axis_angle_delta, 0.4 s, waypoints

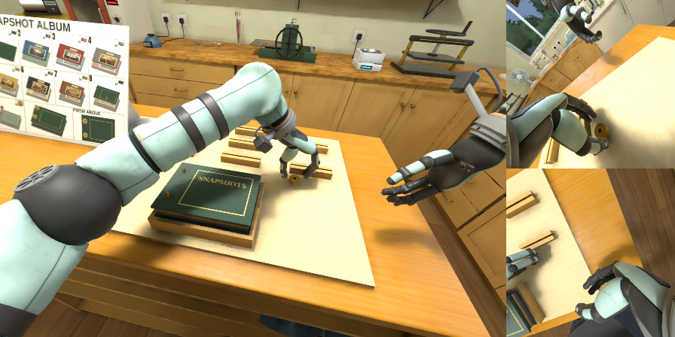R 422 -279 125, 4 91 -41, -2 -41 -91, 24, tips 12 21 104, 20 57 105, 6 58 105. L 555 -183 41, 0 0 -100, 5 100 0, 36, tips 13 -15 104, 20 -63 105, 6 -64 105. Base. Head -10 23. Camera 253 -19 336, 73 -16 -66, -17 -98 5

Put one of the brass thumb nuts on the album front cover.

right position: 0.0 -0.1 0.0; gripper: 1.2; thumb: 0.0 0.4 0.0; index: 0.0 -0.8 0.0; middle: 0.0 -0.8 0.0
left position: 0.0 0.0 -1.8; rotation: -0.75 0.62 0.23 0.1; gripper: 3.6; thumb: 0.0 0.0 0.0; index: 0.0 0.0 0.0; middle: 0.0 0.0 0.0
base: 0.0 0.0 0.0
head: 0.1 0.0
